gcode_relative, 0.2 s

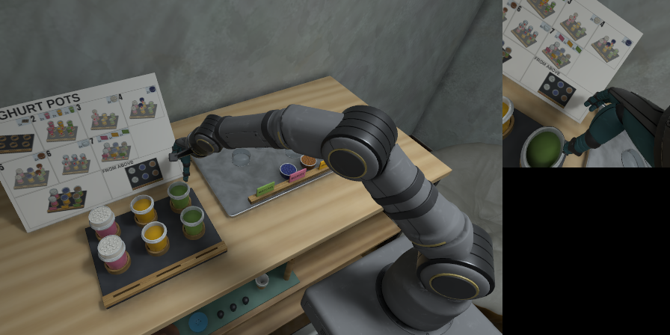R 591 292 108, 1 24 -97, 100 -5 0, 69, tips 12 -2 105, 18 80 105, 3 80 105. Base. Camera 6 435 738, 58 -36 -73, -48 -88 5

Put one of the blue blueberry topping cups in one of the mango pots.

G91 G1 X27.5 Y-42.3 Z-2.5 A2.8 B-0.1 C-9.9 S69.5
